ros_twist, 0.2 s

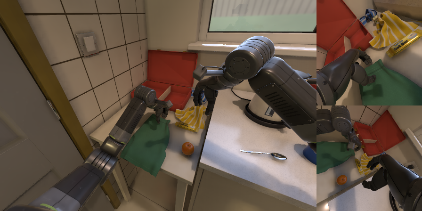R 546 31 1053, 0 0 -100, 82 57 0, 46, tips 15 17 124, 24 77 125, 6 78 125, -10 40 66, -21 39 60. L 643 229 871, 0 0 -100, -99 16 0, 45, tips 15 -17 124, 24 -77 126, 7 -77 125, -10 -40 66, -21 -39 59. Base. Head 21 29. Camera 134 34 1330, 76 32 -57, 36 -93 -4

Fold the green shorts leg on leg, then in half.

right_twist: {linear: {x: 0.000, y: 0.000, z: 0.000}, angular: {x: 0.00, y: 0.00, z: 0.00}}
right_gripper: {position: 0.046}
right_thumb: {thumb_x: 0.000, thumb_y: 0.000, thumb_z: 0.000}
right_index: {index_x: 0.000, index_y: 0.000, index_z: 0.000}
right_middle: {middle_x: 0.000, middle_y: 0.000, middle_z: 0.000}
right_ring: {ring_x: 0.000, ring_y: 0.000, ring_z: 0.000}
right_little: {little_x: 0.000, little_y: 0.000, little_z: 0.000}
left_twist: {linear: {x: 0.003, y: -0.001, z: -0.017}, angular: {x: 0.00, y: 0.00, z: 0.00}}
left_gripper: {position: 0.045}
left_thumb: {thumb_x: 0.000, thumb_y: 0.000, thumb_z: 0.000}
left_index: {index_x: 0.000, index_y: 0.000, index_z: 0.000}
left_middle: {middle_x: 0.000, middle_y: 0.000, middle_z: 0.000}
left_ring: {ring_x: 0.000, ring_y: 0.000, ring_z: 0.000}
left_little: {little_x: 0.000, little_y: 0.000, little_z: 0.000}
cmd_vel: {linear: {x: 0.000, y: 0.000}, angular: {z: 0.00}}
head: {pan: 0.00, tilt: 0.00}
